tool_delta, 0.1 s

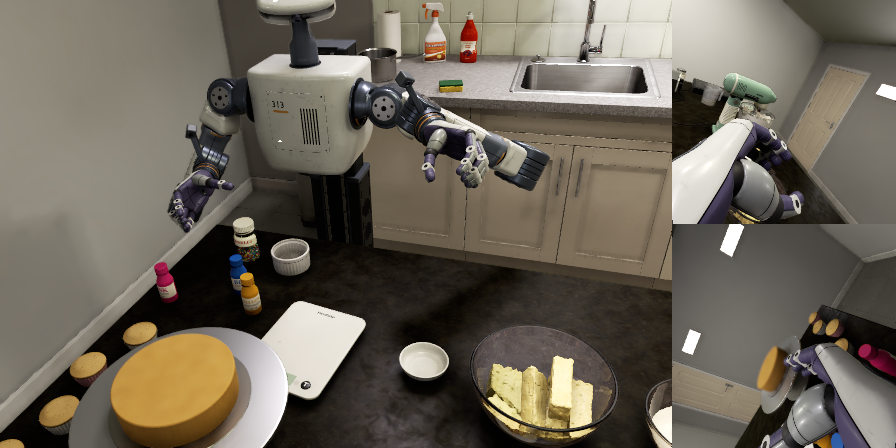R -315 527 988, 60 -10 -79, -77 19 -61, 96, tips 15 -12 123, 21 106 124, 4 106 125, -13 107 122, -28 104 102. L 150 412 810, -33 32 -89, -87 27 42, 40, tips 15 -19 125, 21 -72 125, 4 -74 125, -12 -75 122, -27 -77 109. Camera 749, -4 52 85, 100 8 0

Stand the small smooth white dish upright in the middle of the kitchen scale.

R500500500 L469528528495487513487t500491500i500505500m500505500r500505500l500504500
